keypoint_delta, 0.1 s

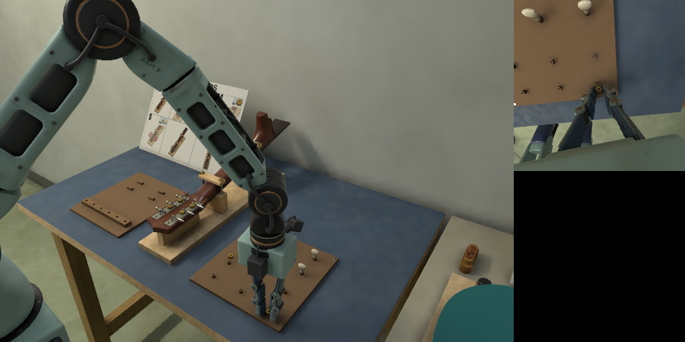R 10 650 576, 0 100 0, 88 0 -47, 19. Base. Camera 672, -1 50 87, 100 2 0

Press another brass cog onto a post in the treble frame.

R500500500500500500500500500 B500500500
